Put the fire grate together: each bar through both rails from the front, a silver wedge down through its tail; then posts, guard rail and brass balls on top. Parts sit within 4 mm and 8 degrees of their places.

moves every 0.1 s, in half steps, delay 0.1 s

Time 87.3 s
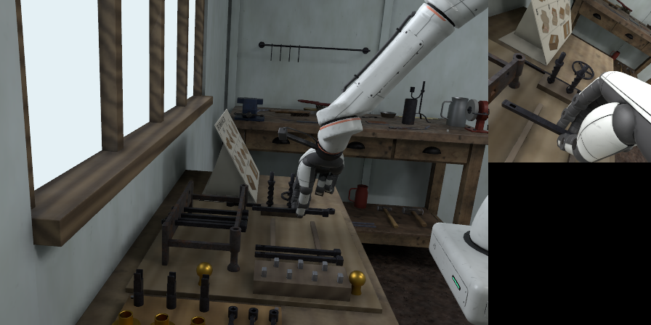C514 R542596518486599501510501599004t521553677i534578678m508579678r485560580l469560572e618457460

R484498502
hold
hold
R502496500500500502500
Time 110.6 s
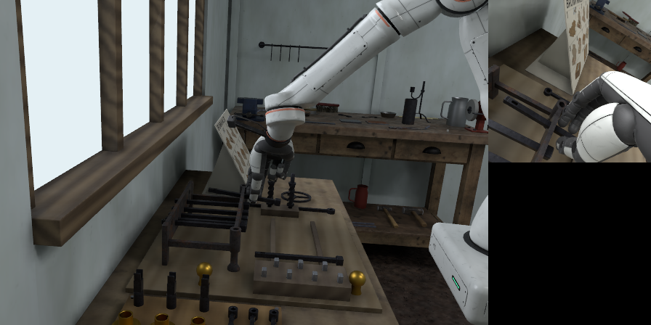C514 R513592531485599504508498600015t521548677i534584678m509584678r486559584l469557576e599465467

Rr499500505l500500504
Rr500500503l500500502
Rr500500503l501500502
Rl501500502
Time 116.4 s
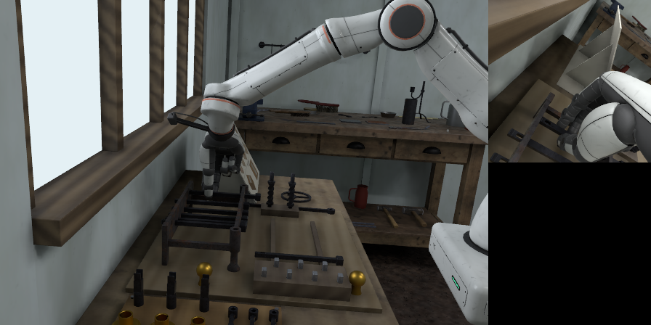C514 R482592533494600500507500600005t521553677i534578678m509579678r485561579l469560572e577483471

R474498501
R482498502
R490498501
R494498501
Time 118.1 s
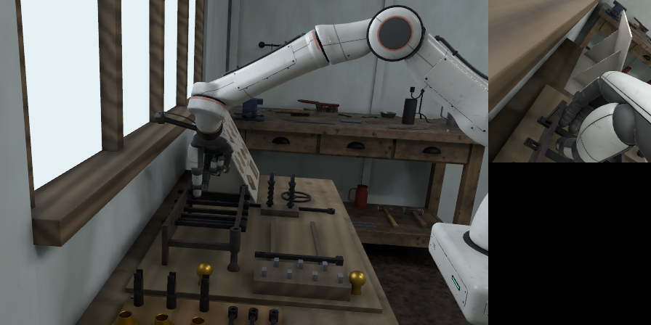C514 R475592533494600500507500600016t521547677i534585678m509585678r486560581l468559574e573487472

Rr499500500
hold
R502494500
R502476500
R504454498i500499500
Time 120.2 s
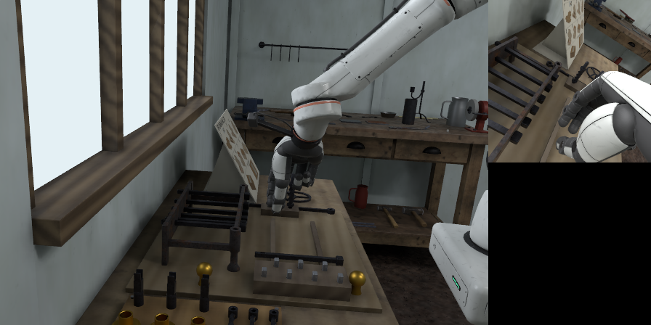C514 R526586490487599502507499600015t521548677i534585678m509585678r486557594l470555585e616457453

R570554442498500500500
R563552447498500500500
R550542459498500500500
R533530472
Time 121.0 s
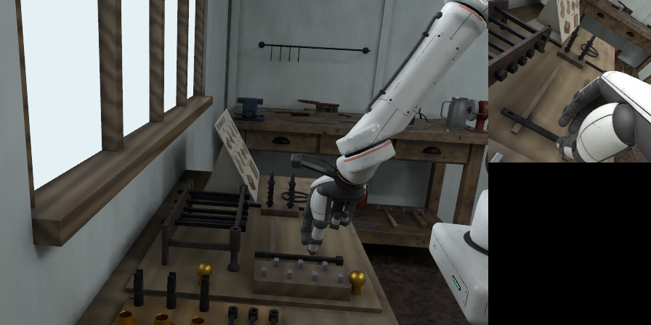C514 R544600475486599502507499600015t521548677i534585678m509585678r486557594l470555585e619457449

R500502500
R500514500
R500528500
R500534500
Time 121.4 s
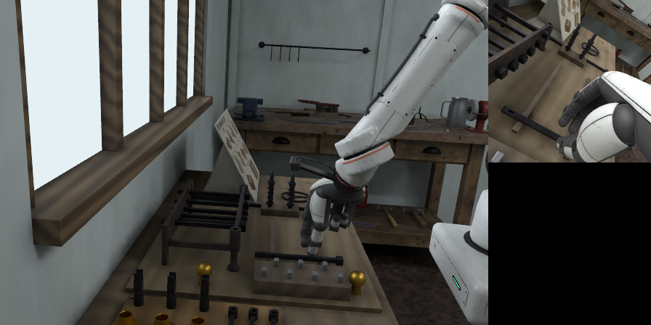C514 R544602475486599501507499600015t521548677i534585678m509585678r486557594l470555585e617457449

R502530502
R502516502
hold
hold
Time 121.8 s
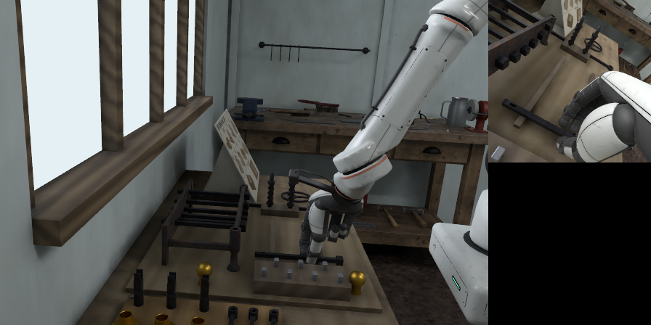C514 R544608475486599501507499600015t521548677i534585678m509585678r486557594l470555585e611459448

Rt500504499i500498500m500496499
Rt500506499i500496500m500494499
Rt500506500i500496500
Rt500499500i500495500m500499500
Ri500495500m500501500
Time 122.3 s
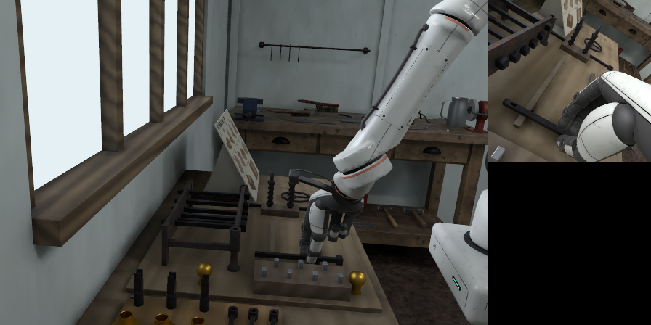C514 R544608475486599501507499600008t521552677i534581678m509580678r486557594l470555585e611459448

Rt500505498i500499499m500498499
Rt501515496i499498498m499495498r500500497l500501497
Rt502522493i498495497m499491496r500500496l501500496
Rt502521493i498492497m499490496r500500496l501501496
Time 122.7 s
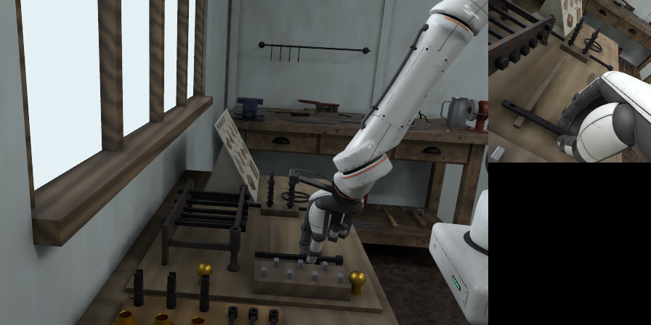C514 R544608475486599501507499600006t521553676i534580678m509580678r486557593l470556584e611459448

Rt502519494i498490497r500500496l501501496
Rr500500496l501501496
Rr500501496
Rr500501496l500501497
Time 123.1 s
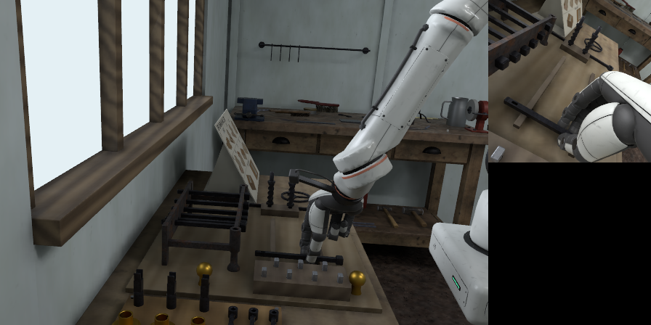C514 R544607475486599501507499600005t521554676i533580678m509580678r486557587l470557579e611459448

R500498500
R500484500r500501496l500501497
R498468500
R490450499500498500500r499501497l500501497
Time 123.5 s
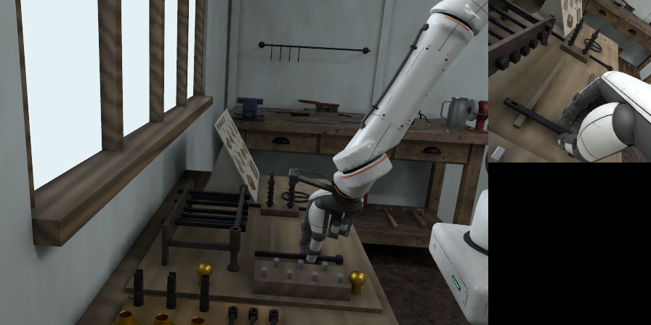C514 R544606475486599502507499600005t521554676i533580678m509580678r486558583l469558575e613458448

R480438500502498500500
R474442499502498500500r499502499l500501499
R474454499
R474472501
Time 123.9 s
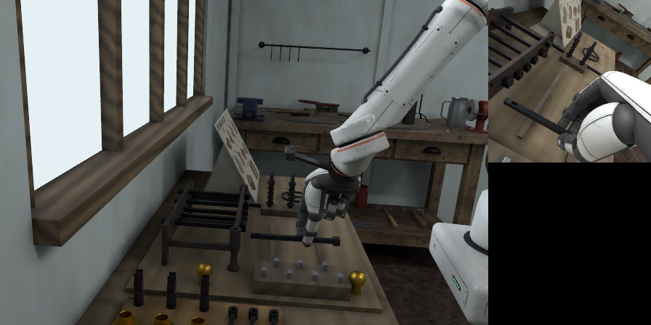C514 R540595475487599502506498600005t521554676i533580678m509580678r486559580l469559572e620456449

R478488502r500502499
R486498501
R496498500500498502500
hold
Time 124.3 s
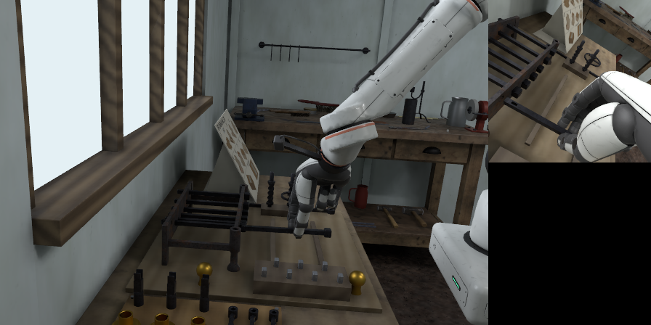C514 R535591475487599502505499600005t521554676i533580678m509580678r486561579l469560572e620456449

R502498502
hold
R500500502502500502500
R498502502
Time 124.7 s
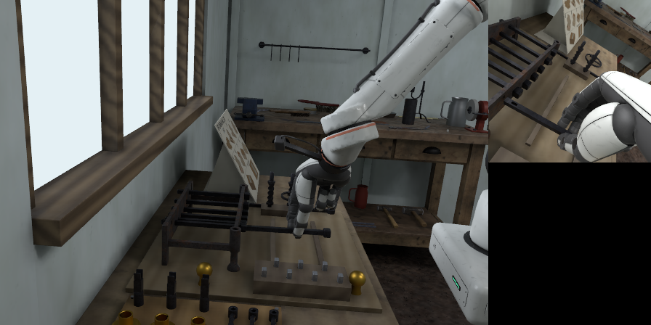C514 R535591475486599502505498600005t521554676i533580678m509580678r486561579l469560572e620456450

R496502502500500502500
R494498503
R494496501
R496498500
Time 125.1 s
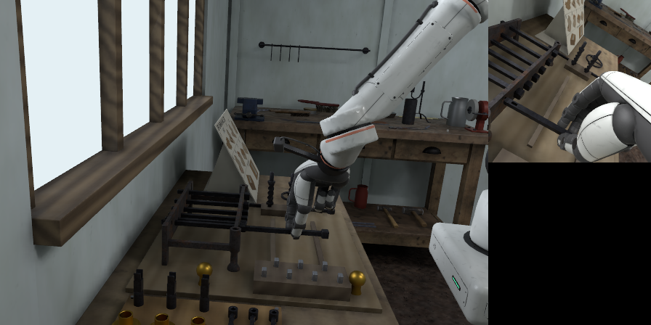C514 R534592475485599503504498600005t521554676i533580678m509580678r486561579l469560572e619457449

hold
R500498502
hold
Rt501518494m499490495
R498498500
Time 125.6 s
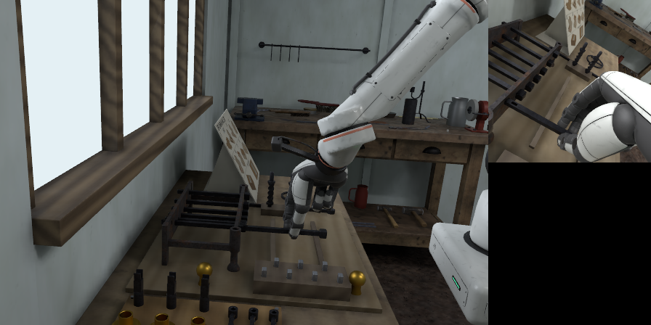C514 R533592475485599503504498600005t521554676i533580678m509580678r486561579l469560572e618457449

R484498502
R464498504
R446498506
R436498505
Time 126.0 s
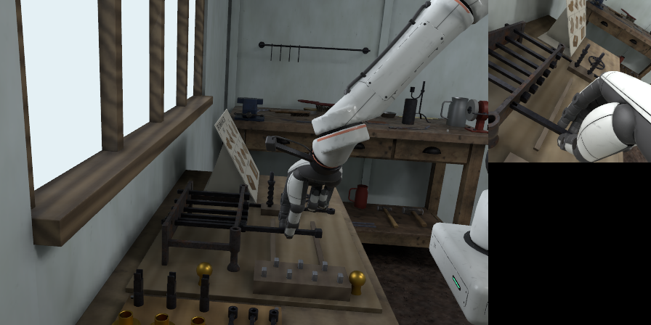C514 R529592476485599503504498600005t521554676i533580678m508580678r486561579l469560572e615458449

R432498505
R434498505
R448498503
R462498504t501514495i499493497m500492496
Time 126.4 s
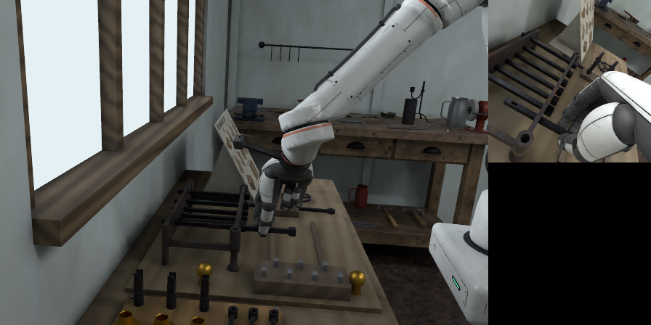C514 R514592477486599503505498600005t521554676i533580678m508580678r486561579l469560572e604462449

R480498502t500505499i500498499m500497499
R494498501t500499500i500501500m500501500
Rt500499500i500502500m500501500
Rt500499499i500502500m500502499
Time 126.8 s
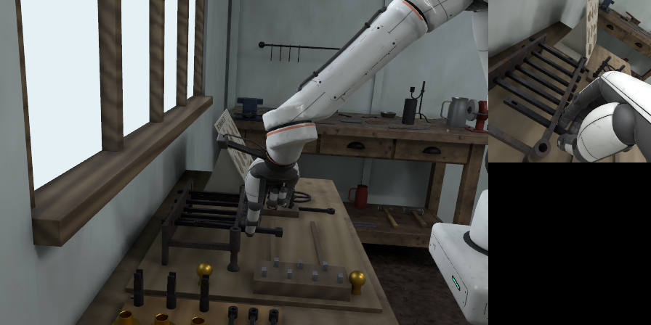C514 R509592477486599503505498600007t521552677i534581678m509580678r486561579l469560572e600463448

Rt500498500i500502500m500502500
Rt500498500i500503500m500503500
Rt500497500i500501500m500502500r500499501l500499501
Rm500501500r500498506l501497504
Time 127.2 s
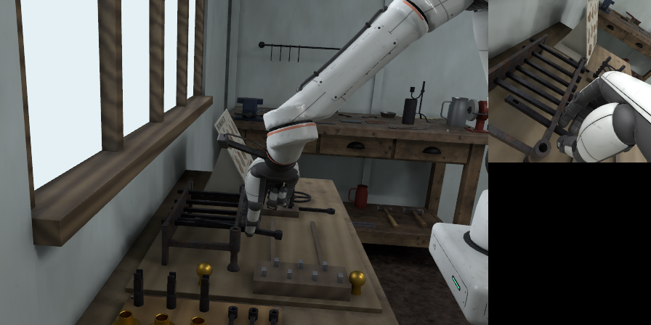C514 R509592477485599503504498600012t520550677i534584678m509583678r486561579l469560572e600463448

Rt501499500r500498505l502496506
Rr500498509l501498507
R502498502i500501500r500500505
Rr500501505l500500503
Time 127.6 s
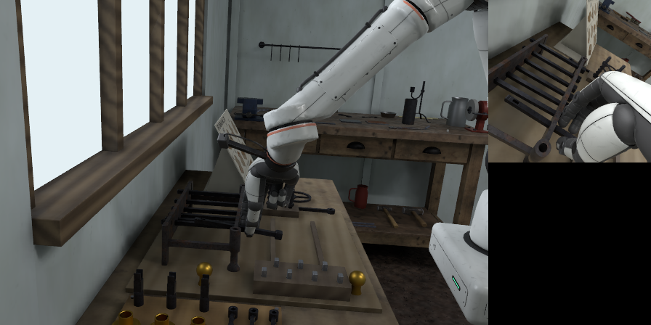C514 R509592477485599503504498600014t521548677i534584678m509584678r486559586l470556579e600463448

Rr500500503l501500502
Rl501500502
R502488500r500499502l501500503
R502468500r500499502
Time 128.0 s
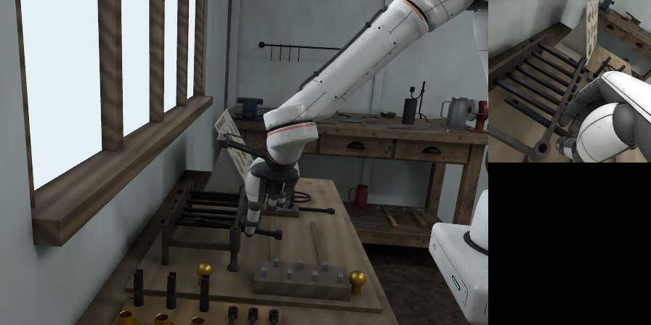C514 R509592477485599503504498600015t521548677i534585678m509584678r486559592l470556582e600463448

R498450502500500502500
R494438503r500499501
R484446502498502502500
R474464503498502502500
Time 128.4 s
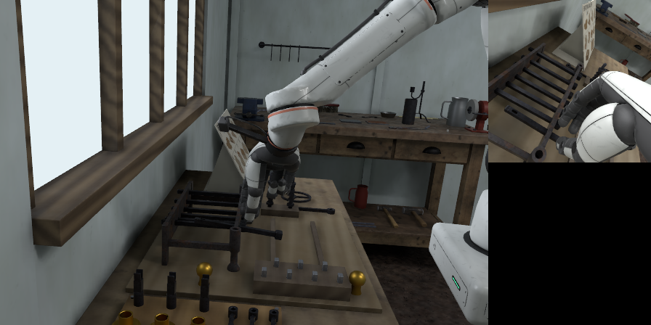C514 R508583477484599503505498600015t521548677i534585678m509584678r486557594l470556585e605461449

R462496506500502502500
R450522505500500504500
R450540505498500504500
R458544504498502504500
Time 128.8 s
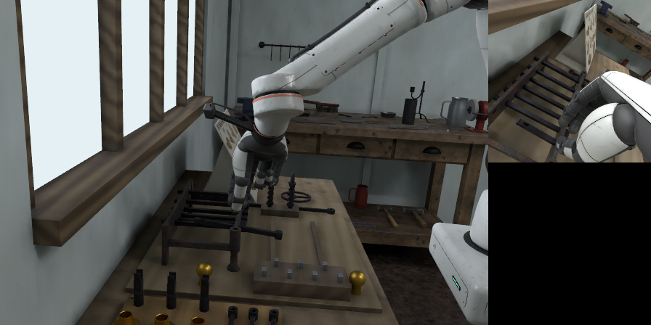C514 R499581478483598503506498600015t521548677i534585678m509584678r486557594l470556585e600463449

R472542503
R490534501500500504500
R500524500
hold
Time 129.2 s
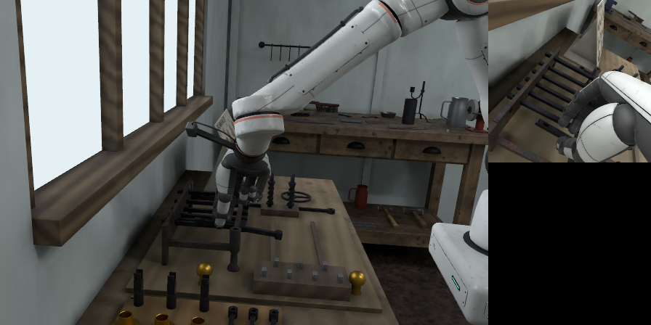C514 R493590478481598502507499600015t521548677i534585678m509584678r486557594l470556585e592468449

hold
hold
Rt500505500i500496500m500495500
hold
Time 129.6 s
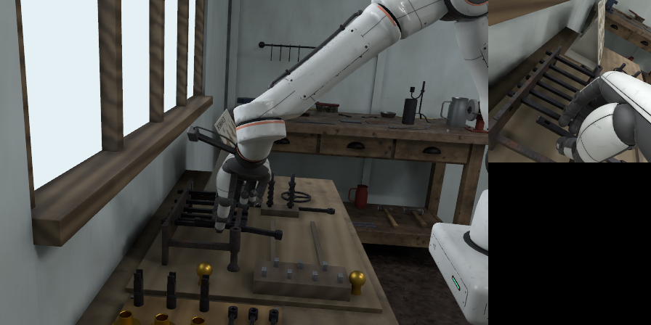C514 R493591478480598502507499600015t521548677i534585678m509584678r486557594l470556585e591468449

Rt500505500i500496500m500495500
R502498502t500499500i500496500m501500500
Ri500498500
Rt501509497i499498499m500496498r500500499l500500499
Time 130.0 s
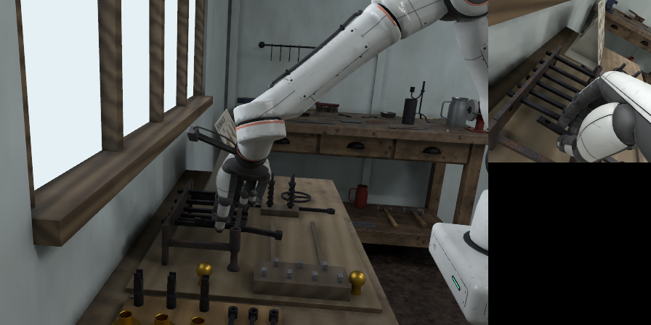C514 R493591478480598502507499600008t521551677i534580678m509580678r486557594l470556585e591468449

Rt502518495i499496498m499493497r500500496l500500496
Rt502522493i498493497m499490496r500500496l501500496
R496500500500500496500i498491497r500500496l501501496
R484502502499502486500r500500496l501501496
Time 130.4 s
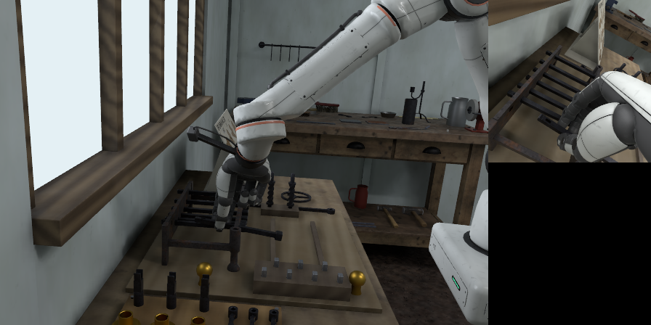C514 R493591478481598502507499600005t522554676i533581678m509580678r486557590l470556581e591468449

R470502503498502482500r500500496
R460502504499500486500r500501496l500501497
R458502504r500501496l500501497
R462500504500500498500
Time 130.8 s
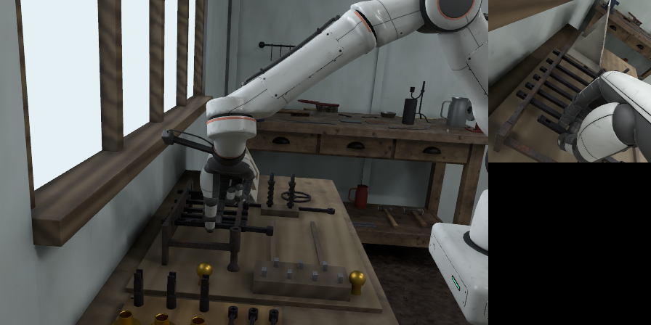C514 R486592478492600501507499600005t521554676i533580678m509580678r486557585l470557577e583474449

R474498503m499490495r499501496l500501497
R490498501
hold
Rr500502499l500501499
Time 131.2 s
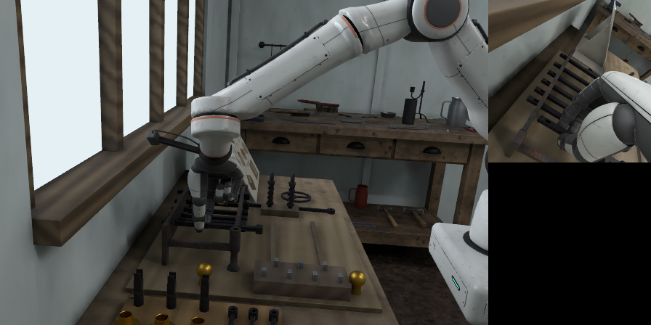C514 R481592479492600501507499600005t521554676i533580678m509580678r486558581l469559573e579478449

hold
R500498500
R498498500500498500500t502519494r499502499
R496498500500498498500
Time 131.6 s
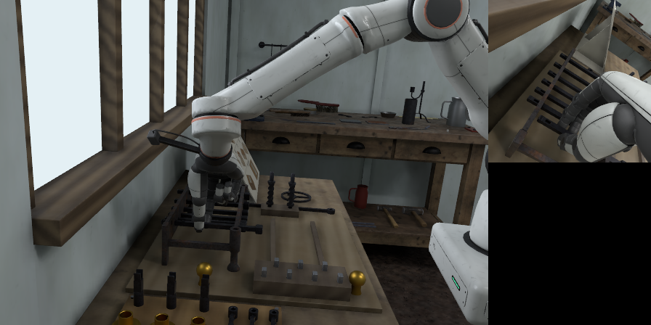C514 R481592479492600501507499600005t521554676i533580678m509580678r486560580l469559573e579478449

R494498501
R494498501
R496496500
R498496500
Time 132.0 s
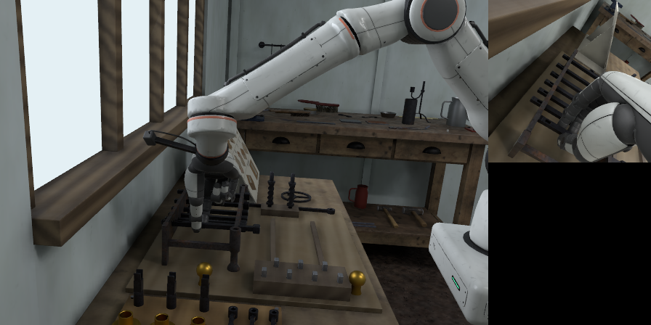C514 R479592479493600501506499600005t521554677i533580678m509580678r485561579l469560572e577479449

hold
R500498502
hold
hold
R492498501
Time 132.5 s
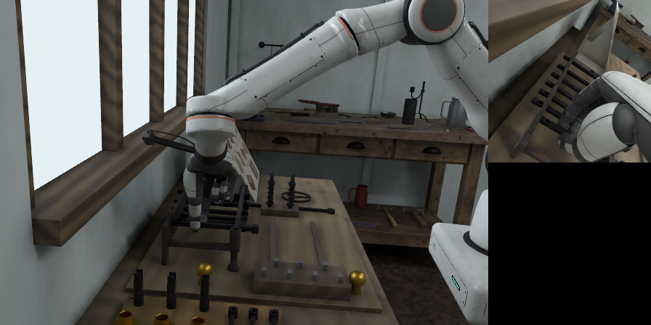C514 R479592479493600501506499600005t521554677i533580678m509580678r485561579l469560572e577479449

R480498502
R472498503
R474498503
R482498502
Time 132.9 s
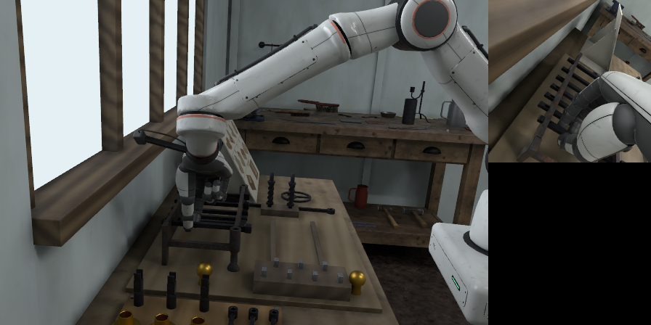C514 R474592479493600501506499600005t521554677i533580678m509580678r485561579l469560572e574482449

R490498501
R494498501
R496498500t501514495i499494497m499492496
Rt500505499i500498499m500497499
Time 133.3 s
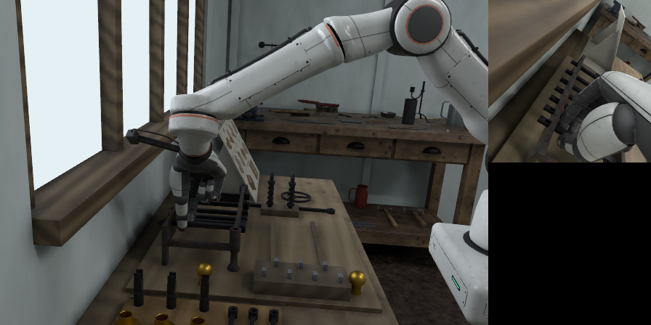C514 R471592479493600501506499600005t521554677i533580678m509580678r485561579l469560572e572484449

Rt500499500i500501500m500501500
Ri500501500m500501500
Rt501499500i500502500m500502500
Rt501498500i500502500m500502500
R502498502t501497499i500503500m500503499
Ri500501500r500500501l500500501
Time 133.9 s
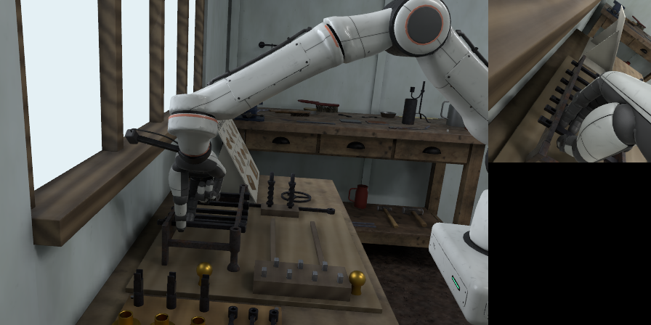C514 R471592479493600501506499600011t521551677i533583678m509583678r485561579l469560572e572485449

Rt500498500m500501500r500500504l500500504
Rr500499506l501497507
Rr501495507l502495506
Ri500501500r500497508l501498506
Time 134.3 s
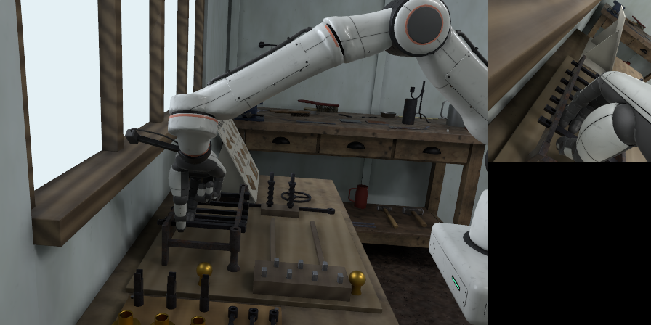C514 R471592479493600501506499600015t521548677i533584678m509584678r486560585l469557578e572485449

Rr500499506l501499505
Rr500501504l501500503
Rr500500503l501500502
R502496500
R502480500
